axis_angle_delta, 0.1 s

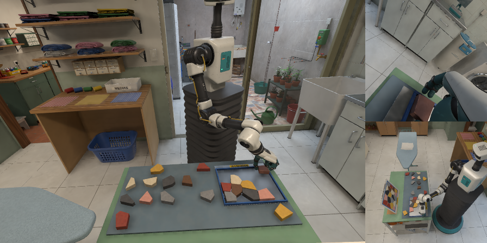R 469 -140 39, 0 1 -100, 60 80 1, 51, tips 15 14 124, 23 79 126, 6 80 125, -10 42 60, -22 40 54. Base. Camera 739 -799 674, -71 50 -49, 60 80 -6

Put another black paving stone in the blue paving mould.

position: 0.0 0.0 1.4; gripper: 5.1; thumb: 0.0 0.0 0.0; index: 0.0 0.0 0.0; middle: 0.0 -0.1 0.0; ring: 0.0 0.0 0.4; little: 0.0 0.0 0.3
base: 0.0 0.0 0.0
